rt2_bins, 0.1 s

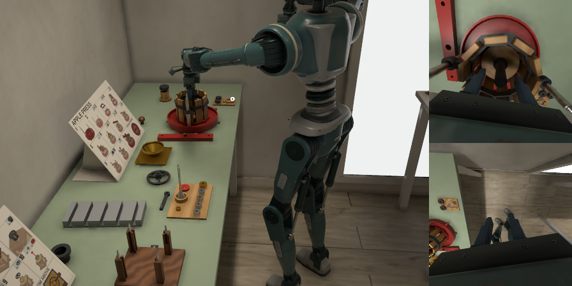R 422 -378 330, 0 -1 -100, -59 -81 1, 34. L 588 155 137, 1 0 -100, 62 -78 0, 63. Base. Camera -834 1377 973, 62 -60 -51, -71 -71 -4

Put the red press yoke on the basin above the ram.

0 128 128 128 128 128 128 176 128 128 129 128 128 128 110 128 128 128
